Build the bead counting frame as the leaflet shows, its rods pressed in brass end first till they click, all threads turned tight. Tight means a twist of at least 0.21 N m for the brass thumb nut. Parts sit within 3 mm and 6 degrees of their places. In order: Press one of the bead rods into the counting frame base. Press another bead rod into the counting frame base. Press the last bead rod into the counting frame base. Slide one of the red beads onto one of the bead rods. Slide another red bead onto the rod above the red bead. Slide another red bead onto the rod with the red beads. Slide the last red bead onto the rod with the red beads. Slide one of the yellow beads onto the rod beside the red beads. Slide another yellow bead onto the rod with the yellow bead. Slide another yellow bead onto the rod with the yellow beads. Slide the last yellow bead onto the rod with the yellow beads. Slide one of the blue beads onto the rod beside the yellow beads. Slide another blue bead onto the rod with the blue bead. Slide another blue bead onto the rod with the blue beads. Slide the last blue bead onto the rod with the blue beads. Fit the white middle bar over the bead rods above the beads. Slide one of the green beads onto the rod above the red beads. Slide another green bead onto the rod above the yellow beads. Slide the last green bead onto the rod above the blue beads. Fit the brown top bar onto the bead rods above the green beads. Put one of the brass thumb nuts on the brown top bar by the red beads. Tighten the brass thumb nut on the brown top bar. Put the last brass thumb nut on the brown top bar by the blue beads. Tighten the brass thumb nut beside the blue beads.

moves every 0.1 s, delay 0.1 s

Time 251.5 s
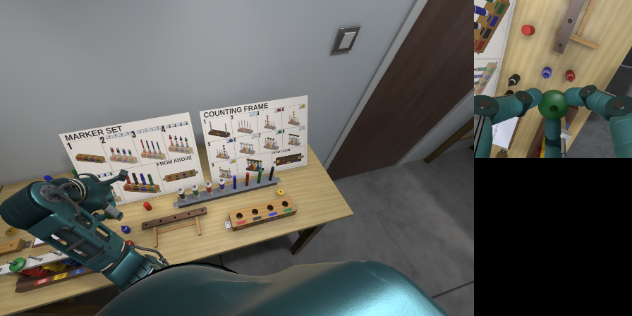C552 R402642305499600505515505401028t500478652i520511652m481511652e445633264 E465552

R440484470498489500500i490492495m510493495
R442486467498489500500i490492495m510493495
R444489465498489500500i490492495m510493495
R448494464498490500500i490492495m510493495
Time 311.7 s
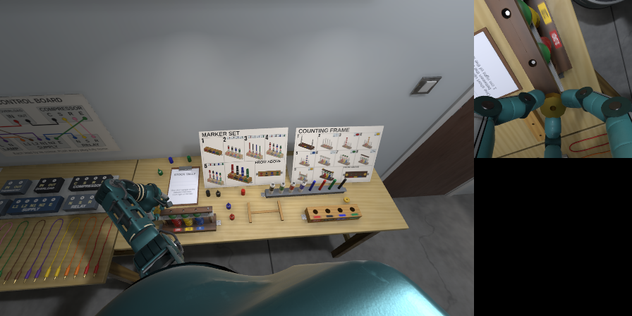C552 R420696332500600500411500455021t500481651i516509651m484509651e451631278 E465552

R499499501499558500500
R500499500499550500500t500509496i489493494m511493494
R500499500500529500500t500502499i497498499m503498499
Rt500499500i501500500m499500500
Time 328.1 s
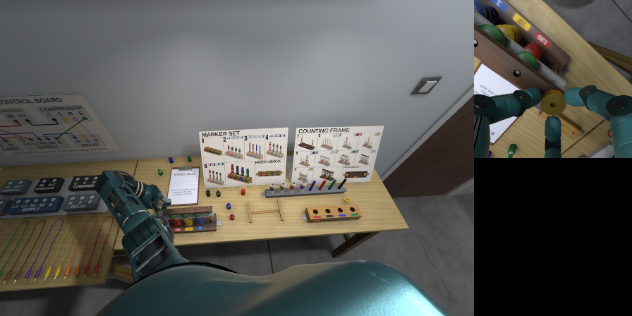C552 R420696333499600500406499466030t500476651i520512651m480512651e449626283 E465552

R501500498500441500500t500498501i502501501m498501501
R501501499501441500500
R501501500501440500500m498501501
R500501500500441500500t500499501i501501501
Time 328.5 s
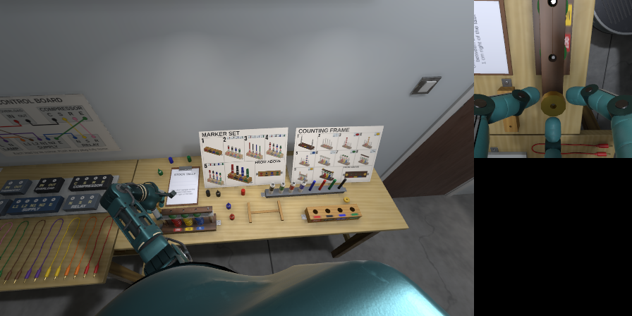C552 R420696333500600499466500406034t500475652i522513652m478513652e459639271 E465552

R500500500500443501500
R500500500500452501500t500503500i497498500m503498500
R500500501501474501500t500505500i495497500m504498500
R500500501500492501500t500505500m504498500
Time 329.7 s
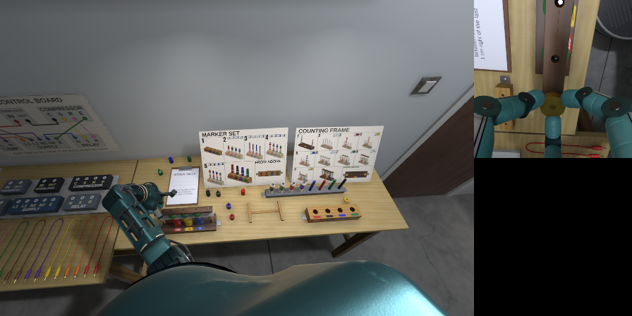C552 R420696332499600500452499412021t500481651i516509651m483510651e461640270 E465552

R499499501500560499500t500515493
R499499501500560500500
R499499501500558500500
R500499501499553500500t500511494i486491492m514492492
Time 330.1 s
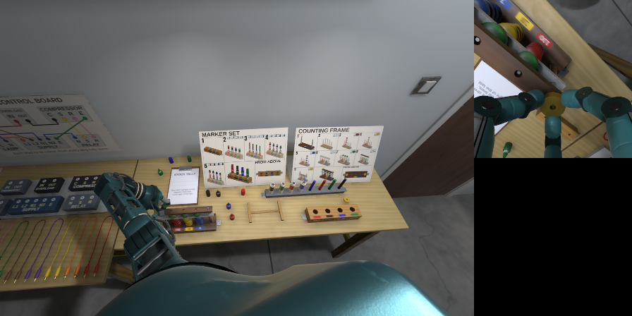C552 R420696333500600501402500481021t500481651i516509651m484509651e449628281 E465552

R500499500499534500500t500504498i495497498m505497498
Rt500499500i501500500m499500500
R500499500499502501500t500499500
R500499500t500498500i501501500m499501500
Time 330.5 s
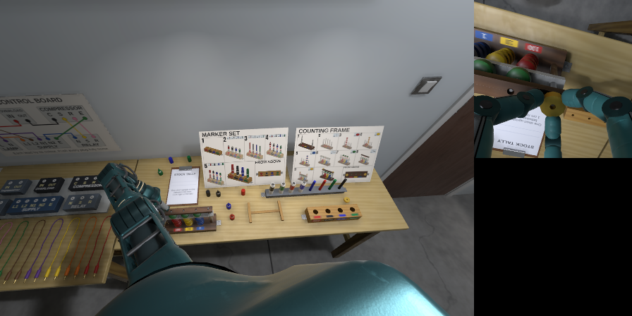C552 R420696332501600500402501521024t500479651i518510652m482510652e445616290 E465552

Rt500498500i501501500m498501500
Rt500497500i502501500m497502500
Rt500498500m498501500
R500500500500491500500t500498500i503502500m498501500
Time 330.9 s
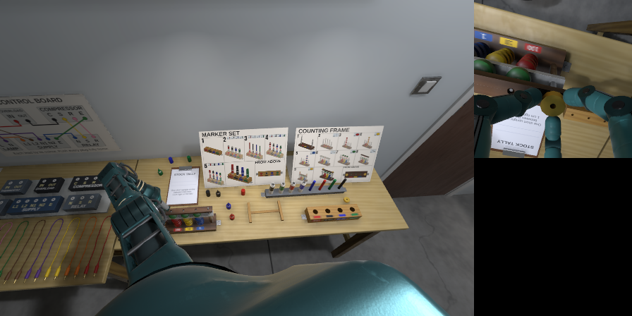C552 R420696333500600500402500522030t500476652i520511652m480512652e445616291 E465552

R500500500500473500500t500498500m498501500
R500500499500459500500t500498501
R500500499500454500500t500498501i502501501m498501501
R500500499500454500500
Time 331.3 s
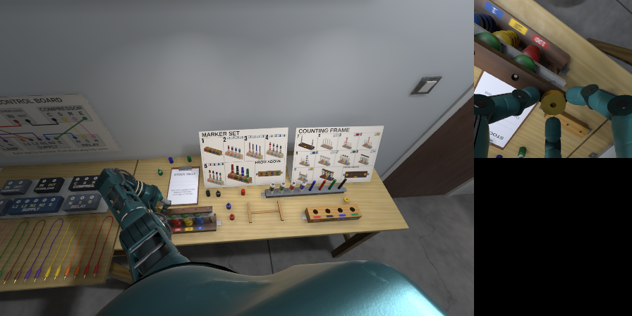C552 R420696333500600500402500478034t500474652i522513652m478513652e448624284 E465552

R500501499500454500500
R500501499501453500500
R501500500501453500500
R501500500500463500500t500505500i495497500m505497500
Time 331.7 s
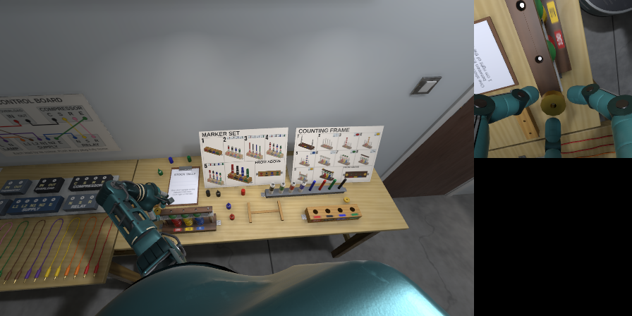C552 R420696333500600500440500420036t500474652i523513653m477513653e455636274 E465552

R501500500500481500500
Rt500505500i495497500m505497500
Rt500503499i495497498m504498498
R500501500500509500500t500510496i487493494m512493494
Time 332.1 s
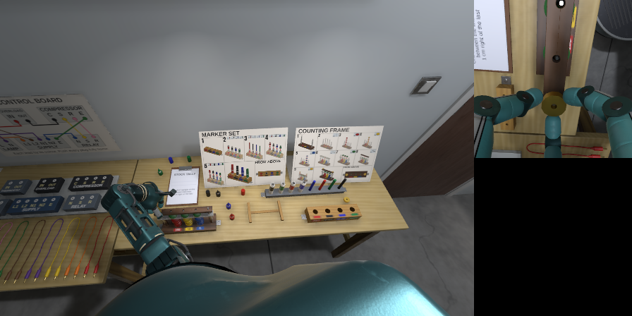C552 R420696333500600500462500408025t500479652i518511653m482510652e460640270 E465552

R500500500500527500500t500511495i485491492m514492492
R499500500500541500500t500508497i488493494m511493495
R499500500500546500500t500509496i487493493m512493494
R499499500500547500500t500510496i486492493m513493494
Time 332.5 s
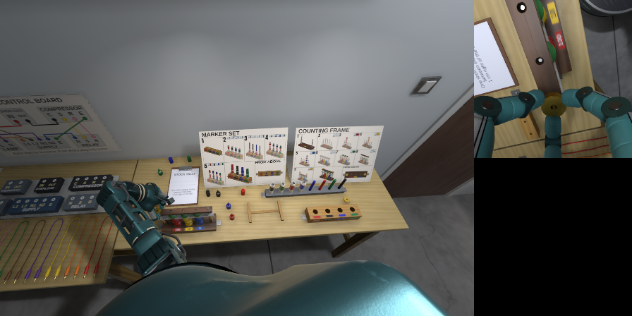C552 R420696333500600500427500432022t500481652i517510652m484509651e455636274 E465552

R499499500500547500500t500511495i484491492m514492493
R499499500500547500500t500512495i484491491m515491492
R499499500500547500500
R499499501499539500500t500511495i485491492m514492492
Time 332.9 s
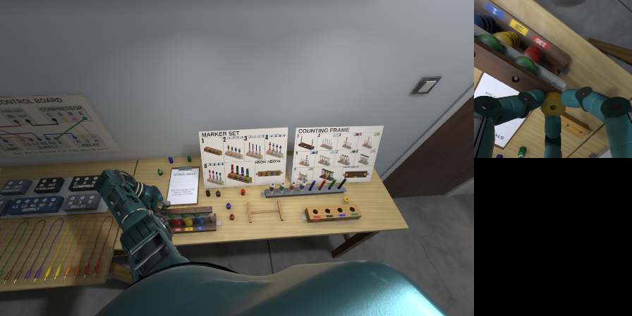C552 R420696332500600501400500495021t500481652i516509652m484509652e448625284 E465552

R499499502499521500500
Rt500510496i487492494m514492493
R500499501
hold
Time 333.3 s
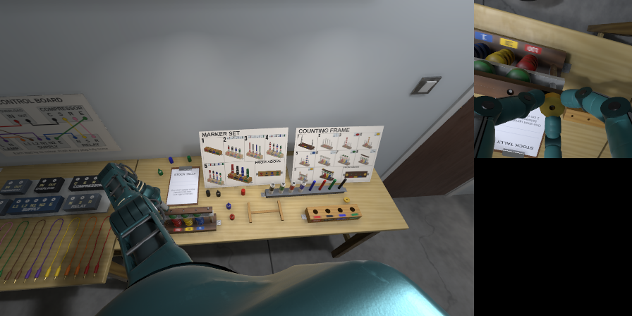C552 R420696332501600500402501521021t500481652i516509652m483510652e444616291 E465552

Rt500510495i488493493m513492493
Rt500508496i489494494m511493494
Rt500505498i494497497m506496497
Rt500501500i499500500m501500500
Rt500499500i501500500m499500500
R500500501t500499500i501500500m499501500
R500500501500491500500t500498500i501501500m498501500
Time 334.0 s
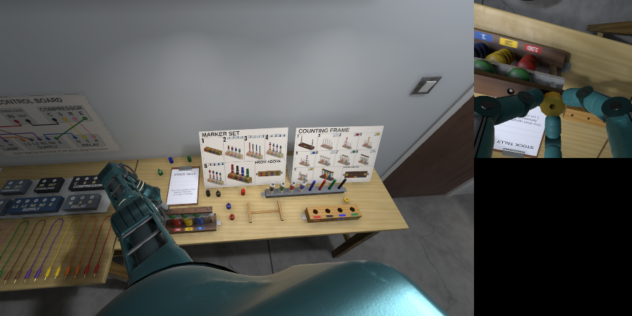C552 R420696333500600500402500522025t500479652i518511653m482510652e444615291 E465552

R500501501500472501500t500498500i501501500m497501500
R500502500500457500500t500495499i504503499m496502500
R500501498500452500500t500495499i505503499m496502500
R500500498501460500500t500504500i500500499m503498500
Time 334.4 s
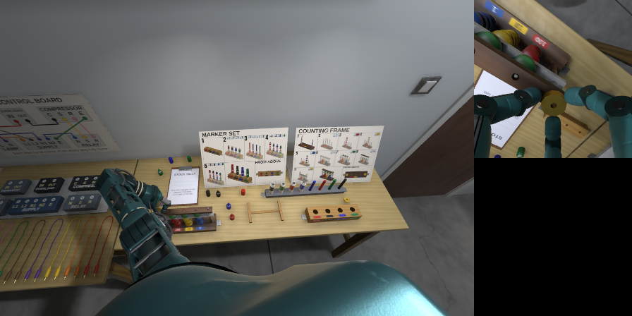C552 R420696333500600499403500476032t500475652i521512652m479512652e448624284 E465552

R501500499501479500500t500504501i501500501m503498501
Ri501501501
Rt500505500m504498500
R500501501500505500500t500507497i491495496m509495496
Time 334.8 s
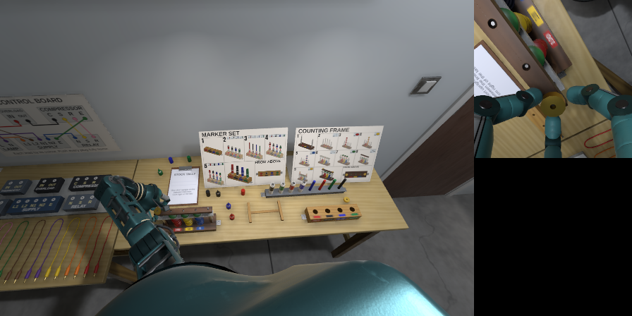C552 R420696333500600500413500451030t500478653i523513653m481511653e452631278 E465552

R500500500500514500500t500502500i498499500m502499500
R500500499500522500500t500499500i496498500
R500500499500525500500t500506497i495497498m508495496
R501500499500525500500t500517491i481489489m521488487
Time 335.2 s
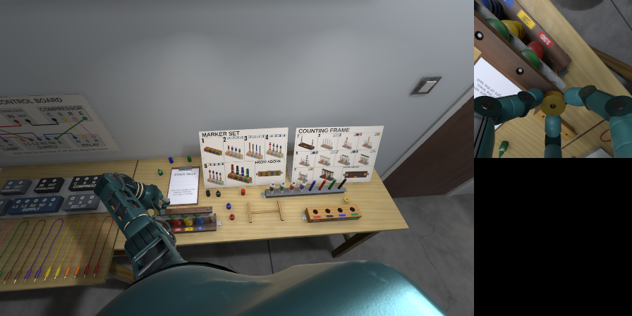C552 R420696333500600501403500477024t500479652i518511652m484510653e449627282 E465552

R501500500499524500500t500521490i479488487m525486484
R500499499499524500500t500522489i476486485m526485482
R500498498500525500500t500524486i472484481m528484479
R499499498500520500500t500523487i472484481m527484480
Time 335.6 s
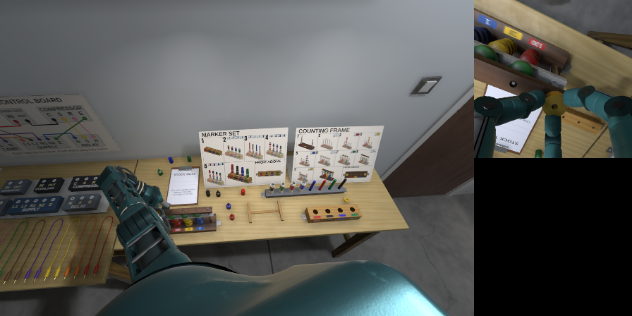C552 R420697333500600500400500508020t500482651i518510651m486508651e446621287 E465552

R499499498499511500500i474484483m527485481
Rt500522488
hold
Rt500521489i474485484m526486482
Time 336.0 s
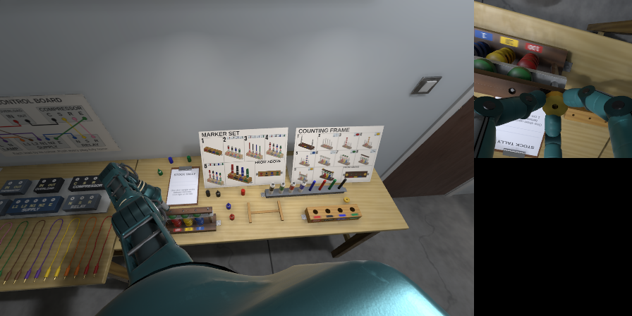C552 R421697333500600500402500521020t500483651i518511651m486508651e445616290 E465552

Rt500518491i478487487m522488486
Rt500508497i490494496m510495495
R498499498t500499500i499500500m500500501
Ri501500500m499500500
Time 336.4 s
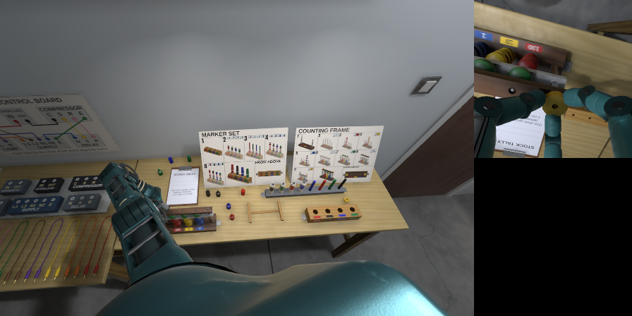C552 R421696333500600500402500522021t500482652i519511652m486508652e445616290 E465552

Rt500499499i501501499m499501499
Rt500499499i502501499m499501499
R499500499500498500500t500496499i504502500m497502499
R499500500500482500500t500495500m494503500
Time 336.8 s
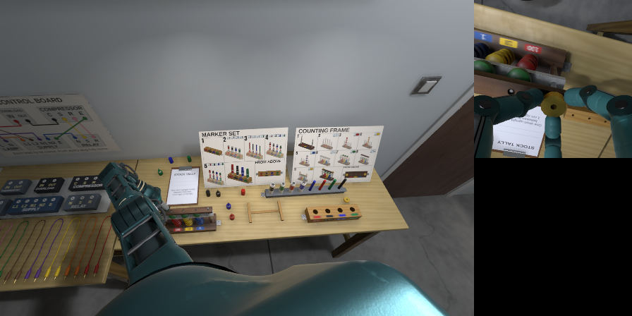C552 R420696333500600500402500522027t500479652i520512651m483510652e444615291 E465552

R499499500500462500500t500495500i502501501m494504500
R500499499500450500500t500497501m496502501
R500499499500444500500t500499501i500500501
R501500500501441500500
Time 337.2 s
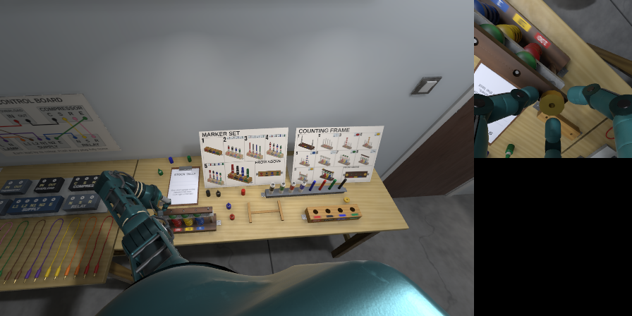C552 R420696333500600499406500465037t500473652i523513652m477513652e449626282 E465552

R501501500501441500500
R501501499500441500500
R501500500500441500500
R501500500500441501500
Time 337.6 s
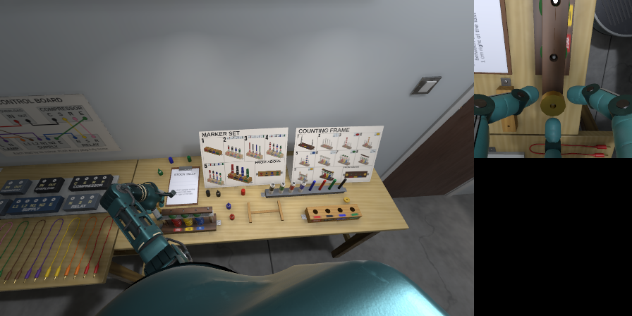C552 R420696332501600499468499405037t500473652i523513652m477513652e459639271 E465552

R501500500500442501500
R500500501501454501500t500505500i496498500m504498500
R500500501501476501500
Rt500505500i496498500m504498500
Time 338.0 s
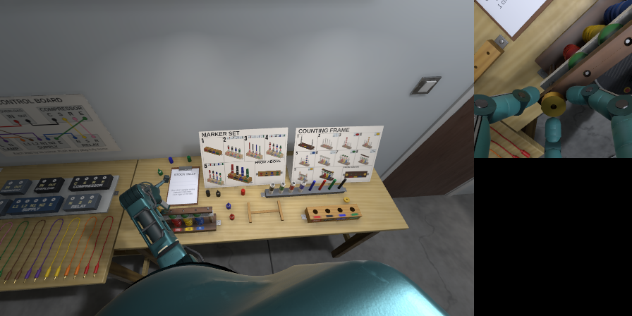C552 R420696333500600500542500409031t500477653i521512652m479512652e469645266 E465552

Rt500501500
R499501499499511500500t500507497i492495496m508495496
R500500499499532500500t500502500i499499500m501499500
R500500500500548500500t500504499i495497498m505497498
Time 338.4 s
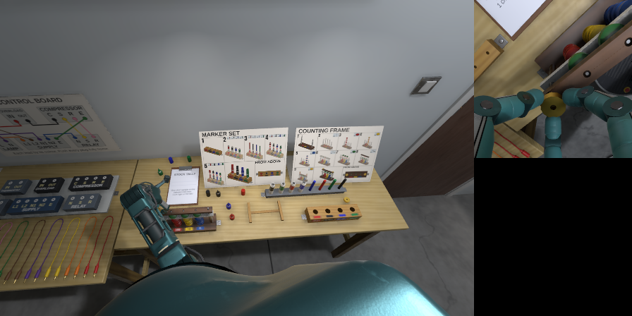C552 R420696332500600499523499403024t500480652i518510652m483510651e468644266 E465552

R499500500501556500500t500511495i486492493m513493493
R499500500500559500500t500518491i478488487m522487487
R500500500500560500500t500514493i483490490m516491491
R498499500500560500500t500514493i482490490m517490490
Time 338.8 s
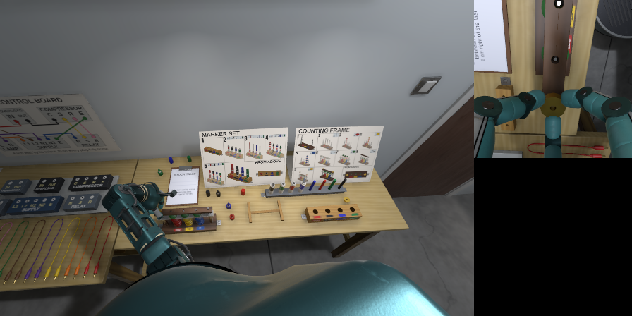C552 R420696332499600500441499419021t500481652i516509651m484509651e458638272 E465552

R499499501500560499500i483490490
R500499501499560499500m517490491
R499499500499559500500t500515493i481489489m515491492
R500499501500553500500t500516492i480488488m518490490
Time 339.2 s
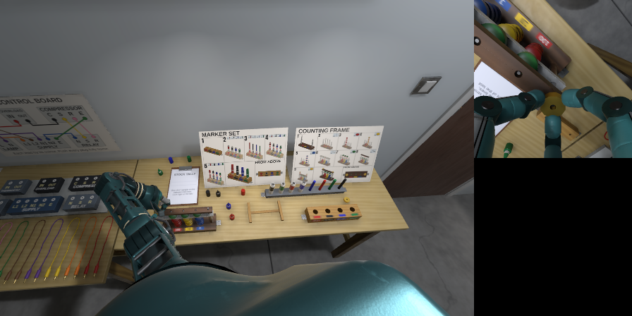C552 R420696333499600501400500493020t500480652i516509651m485509651e447623285 E465552

R502499500499532499500i482489489m516491491
R501499499499512500500
Rt500515493i481488489m515491491
hold
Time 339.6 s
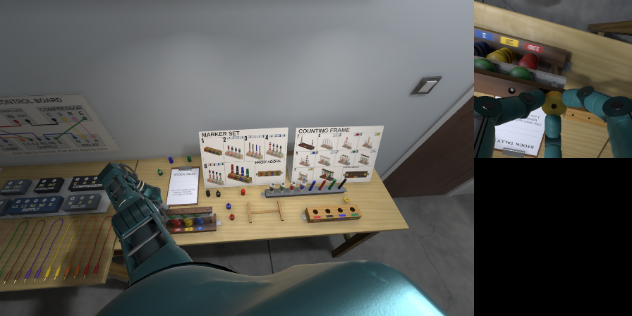C552 R420696333500600500402500521020t500482651i517510651m485509651e445616290 E465552

R499499499t500514493i481488490m515491492
Rt500513494i483489491m514492493
Rt500506497i491495496m507496497
Rt500499500i499500500m500500499
Ri501500500m499500500
Rt500499500i501501500m499501500
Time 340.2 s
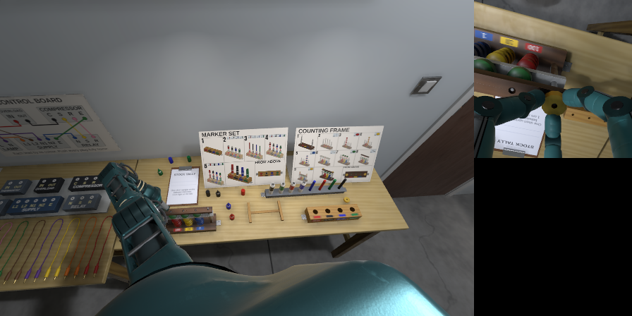C552 R420696333500600500402500521022t500481652i518510652m484509651e445616290 E465552

R499500500500488500500t500499500i502501500m499501500
R499501500500468500500t500498500i503502500m498501500
R499501499500455500500t500497499m497502499
R500501499500452500500t500499500i500500501m498501501
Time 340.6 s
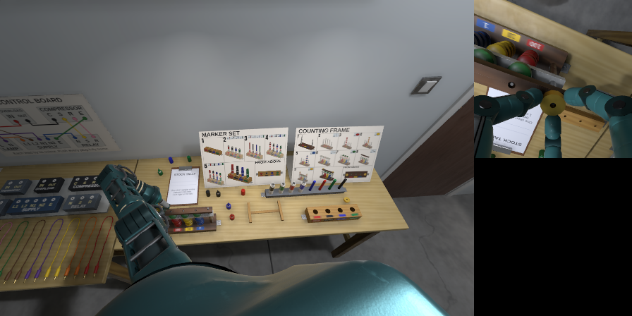C552 R420696333500600500400500491028t500478652i521512652m482510651e448625283 E465552

R501500499500464500500t500503500i497498500m501499501
R501500500501483500500t500503501i496498500m501499502
Rt500504501i495497500m503498501
Rt500501500i499499500m501500500
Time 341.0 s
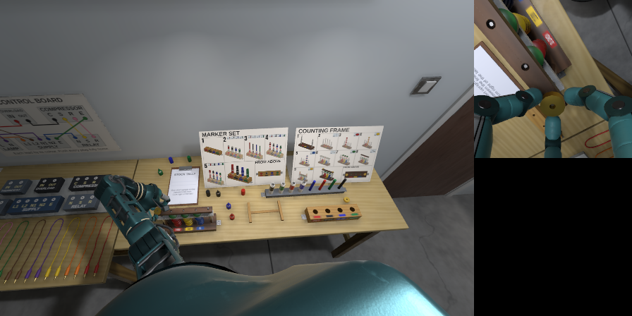C552 R420696333500600500413500451027t500478652i519511652m481511652e452631279 E465552

R499500500500507500500t500508496i490494494m510494494
R500500500500517500500t500514492i481489489m518490489
R500500500500523500500t500514493
R499499500500524500500t500517491i478487486m521488487
